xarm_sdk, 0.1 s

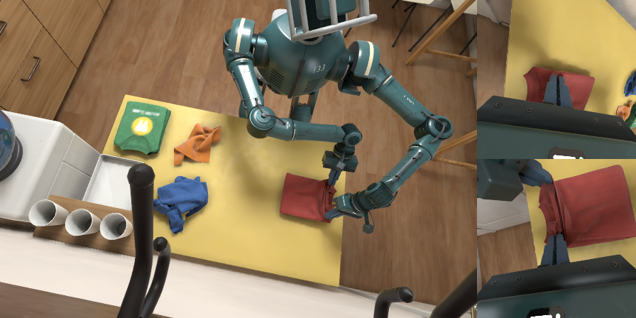R 419 218 842, 55 7 -83, -1 -100 -9, 3. L 549 220 837, 27 -38 -89, -1 -92 39, 3. Base. Camera 735 -144 1796, -33 0 -94, -17 98 6
right.set_servo_cartesian([419.4, 218.4, 842.0, -173.7, -33.0, -4.1])
right.set_gripper_position(23)
left.set_servo_cartesian([549.2, 220.1, 836.7, 156.4, -14.4, 5.8])
left.set_gripper_position(24)
base.move(0.0, 0.0, 0.0)

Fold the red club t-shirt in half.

right.set_servo_cartesian([419.3, 225.6, 815.2, -173.1, -33.1, -4.4])
right.set_gripper_position(0)
left.set_servo_cartesian([549.5, 228.0, 809.5, 154.9, -14.2, 6.1])
left.set_gripper_position(18)
base.move(-0.1, -0.2, 0.0)
